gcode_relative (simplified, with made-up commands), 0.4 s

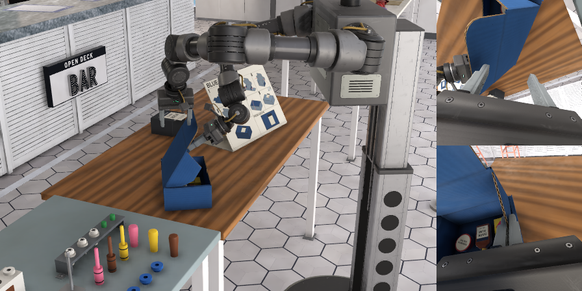R 556 -111 130, 84 8 -54, 7 -100 -3, 2. L 599 36 280, 4 -37 -93, 99 13 0, 74. Base. Camera 500 1785 924, -2 -92 -39, -100 3 -1

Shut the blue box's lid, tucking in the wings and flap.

T1 G91 G1 X0.0 Y0.0 Z0.0 A0.0 B0.0 C0.0 S0.3
T2 G91 G1 X-39.6 Y-21.7 Z-42.0 A0.1 B0.1 C0.0 S74.3
